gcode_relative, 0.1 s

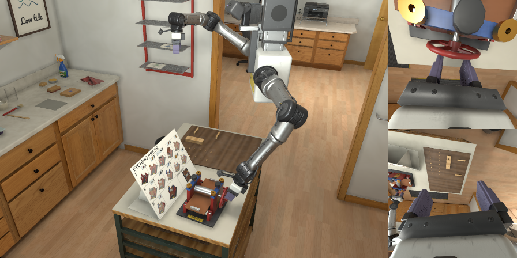R 544 -87 624, 0 0 -100, 0 -100 0, 94. L 220 622 124, 34 -14 -93, -38 -93 0, 38. Base. Camera 345 1841 1195, 4 -86 -50, -100 -5 1

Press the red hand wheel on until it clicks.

T2 G91 G1 X1.5 Y-0.8 Z-8.5 A-0.1 B-0.5 C0.1 S37.7
